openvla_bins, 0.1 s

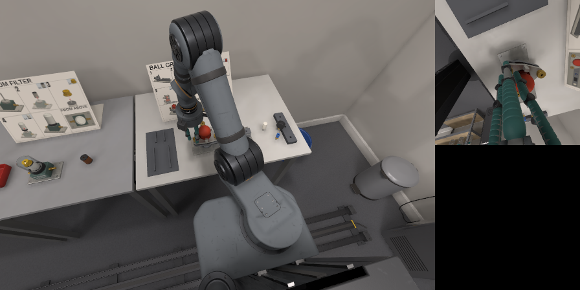R -106 -35 863, 0 52 86, -58 -70 42, 30. Camera 843, 0 -52 -85

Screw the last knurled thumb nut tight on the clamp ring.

129 129 131 128 105 90 59
